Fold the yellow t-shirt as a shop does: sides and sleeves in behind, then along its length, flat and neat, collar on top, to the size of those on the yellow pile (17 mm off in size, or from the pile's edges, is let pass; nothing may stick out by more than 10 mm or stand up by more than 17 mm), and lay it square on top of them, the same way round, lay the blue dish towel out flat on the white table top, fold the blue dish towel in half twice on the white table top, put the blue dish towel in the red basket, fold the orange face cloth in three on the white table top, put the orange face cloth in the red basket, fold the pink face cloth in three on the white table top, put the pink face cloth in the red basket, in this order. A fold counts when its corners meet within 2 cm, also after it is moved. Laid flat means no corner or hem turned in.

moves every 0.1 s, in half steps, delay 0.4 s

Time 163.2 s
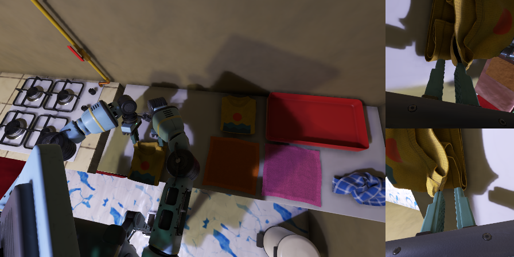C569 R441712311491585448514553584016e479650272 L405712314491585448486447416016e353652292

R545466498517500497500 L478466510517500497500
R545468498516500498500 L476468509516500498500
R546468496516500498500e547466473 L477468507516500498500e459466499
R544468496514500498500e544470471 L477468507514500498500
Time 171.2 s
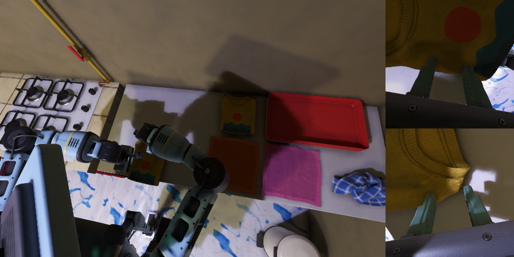C569 R441712305500600500516500599048e503640263 L405712287500600500484500401045e330642295

R534494419 L460496530e462496492
R523500434 L471498526e470500493
R516500455 L480498520e485496495
R508500477 L491502509
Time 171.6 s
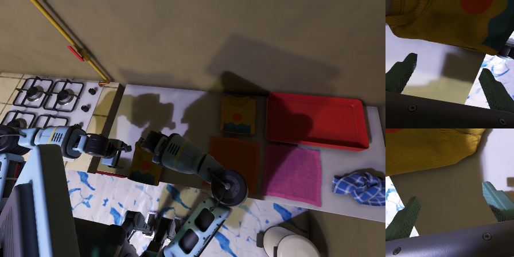C569 R452705292500600500516500599090e516635252 L395705292500600500484500401091e319637293

L497502503
hold
hold
hold
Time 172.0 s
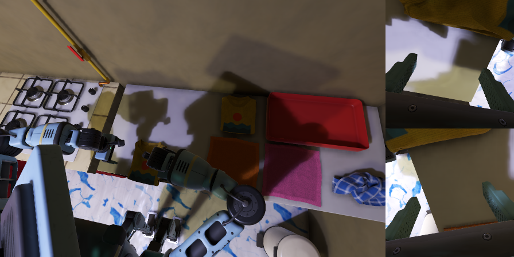C569 R458705277500600500516500599090e524635243 L388704298500600500484500401091e313636292

L513502501500500500520
L525508503
L537512501
L543516502
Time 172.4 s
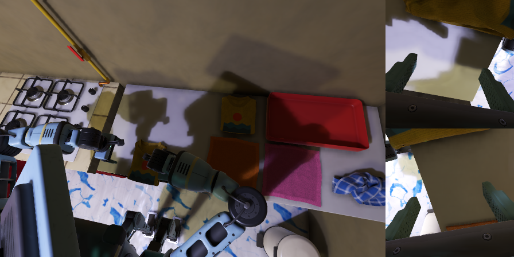C569 R458705276500600500516500599090e525635242 L388704298499600500484500401091e312636292

L545520503
L543524502
L535530500
L526540501
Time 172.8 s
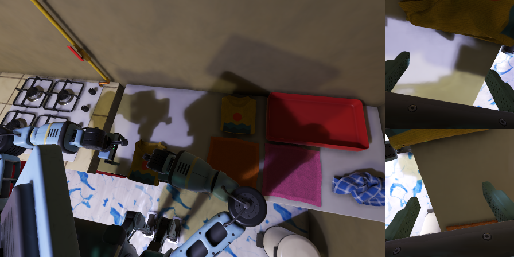C569 R458705276500600499516501599090e525635242 L392706298499600500484500401110e317638293

L517546501e519520502
L511546500
L507536499
L503526499
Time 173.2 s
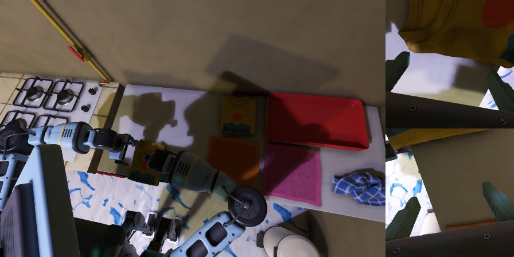C569 R458705276500600499516501599090e525635242 L401711299499600500484500401110e326641295

L500514500
hold
hold
hold
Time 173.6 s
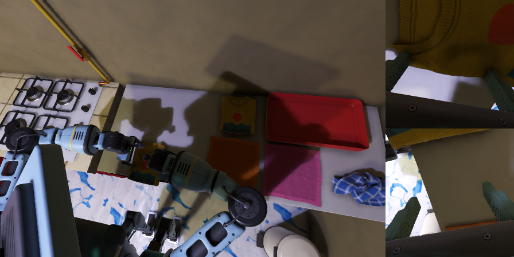C569 R458705276500600499516501599090e525635242 L404720299499600500484500401110e330646295

hold
L500504500
L500508500
L500510500
L500508500
L500508500
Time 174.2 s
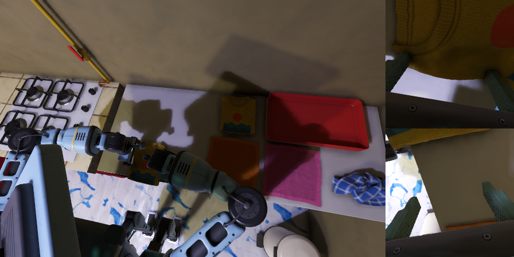C569 R458705276500600499516501599090e525635242 L404722299499600500484500401110e330647295

L500508500
L498508499
L498508499
L500510500
